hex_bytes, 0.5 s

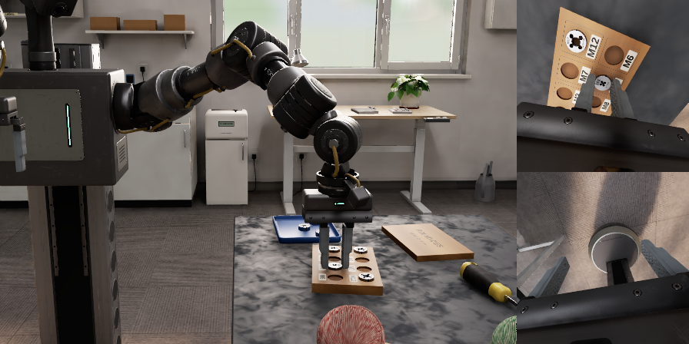R -484 216 1006, 0 100 0, -100 0 -3, 110. L 131 363 925, 0 100 -1, -100 0 -4, 24. Camera 1243, 0 22 98, 100 0 0

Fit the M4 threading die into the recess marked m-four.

8008018008008008010008067FE8037ED7ED800A5E
